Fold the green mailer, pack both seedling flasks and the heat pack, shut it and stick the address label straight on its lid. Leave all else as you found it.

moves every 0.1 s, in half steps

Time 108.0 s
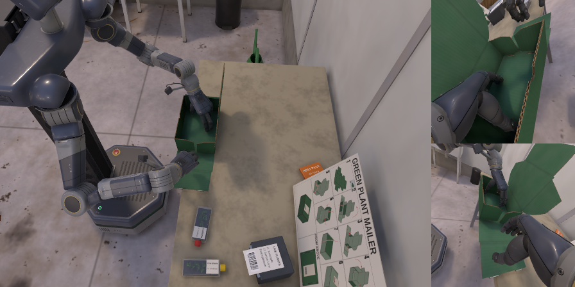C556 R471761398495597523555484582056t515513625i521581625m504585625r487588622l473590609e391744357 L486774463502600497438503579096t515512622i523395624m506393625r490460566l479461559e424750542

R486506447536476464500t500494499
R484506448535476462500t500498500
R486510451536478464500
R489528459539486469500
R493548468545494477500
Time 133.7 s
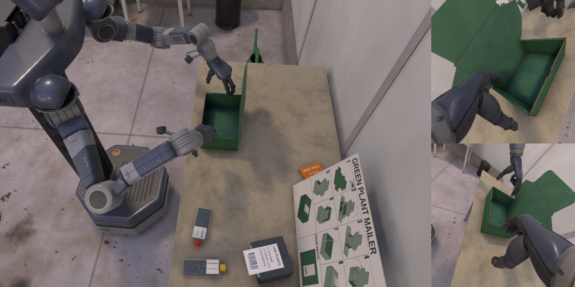C556 R489743411504600506542492590070t514504624i521589625m504589625r488590622l473591608e417725351 L506746489499600500418499558096t515512623i523395624m506394626r490460566l479461559e438734552

L478500607502470506500e453512537
L480500591492472513500
L484502576481472518500
L490506560467474523500
L493508551459474525500
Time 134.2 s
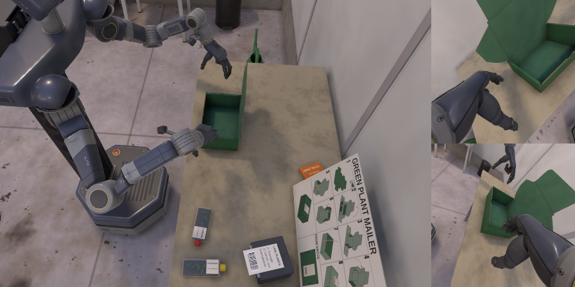C556 R490743411504600506542493590070t514504624i521589625m504589625r488590622l473591608e417725351 L501746512487598485406493534096t515512623i523395624m506394626r490460566l479461559e427738558

L494510545456472528500
L493510543455472526500
L492510544455474526500
L492510544455474526500e478510500
L490512543456472528500
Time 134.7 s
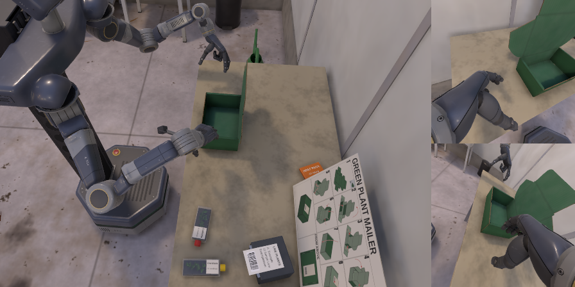C556 R490743412504600506542493590070t514504624i521589625m504589625r488590622l473591608e417725351 L499748522473577441404479516096t515512623i523395624m506394626r490460566l479461559e420743557

L490512543458472527500
L489512541455472526500
L489512541455472526500
L489514541455474526500
L489512537460476523500
